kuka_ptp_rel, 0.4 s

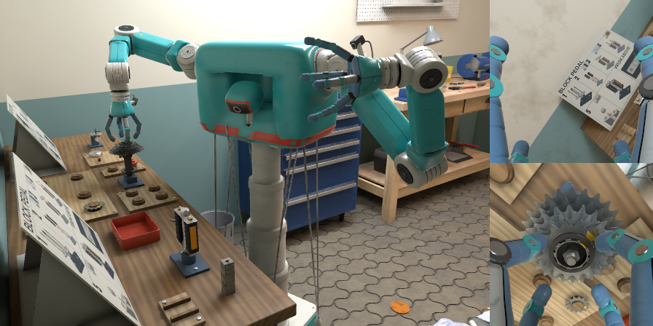R joints 47 104 -58 140 89 -71 -16, 280 -394 1034, 2 -2 -100, 38 93 -1, 60, tips 0 -37 124, 36 0 123, 0 37 124, -36 0 124. L joints 8 44 43 125 -70 75 -115, 371 367 1286, 63 -78 -7, -78 -62 -5, 126, tips 0 73 123, 73 0 123, 0 -73 123, -73 0 123. Torso joints 542. Base. Camera 1057 740 1397, -74 -58 -34, -61 79 -2

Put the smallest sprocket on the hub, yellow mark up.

R: PTP_REL {A1 7.15, A2 -16.09, A3 0.66, A4 -11.44, A5 -0.30, A6 -11.10, A7 21.66}
R: GRIP(78.0)
R: SET_thumb({thumb_x 0.0, thumb_y -3.5, thumb_z 0.0})
R: SET_index({index_x 4.0, index_y 0.0, index_z 0.0})
R: SET_middle({middle_x 0.0, middle_y 3.2, middle_z -0.9})
R: SET_ring({ring_x -3.5, ring_y 0.0, ring_z 0.0})
L: PTP_REL {A1 -0.01, A2 0.06, A3 0.14, A4 0.07, A5 0.09, A6 0.02, A7 0.10}
